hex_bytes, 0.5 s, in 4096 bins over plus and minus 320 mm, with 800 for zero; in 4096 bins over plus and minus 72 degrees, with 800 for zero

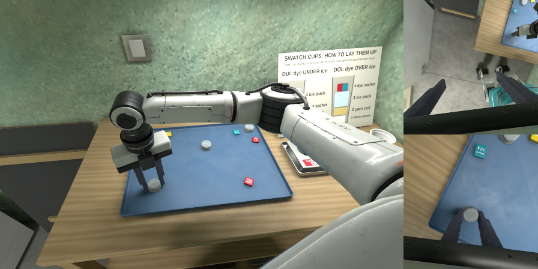R -140 467 292, 0 100 0, 88 0 47, 36. L -373 65 26, 0 100 0, 88 0 47, 128. Base. Head -28 43. Camera 491, 0 68 73, 100 0 0

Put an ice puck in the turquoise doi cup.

7DC87678F800800800BE6800800800800800800000800800800800800
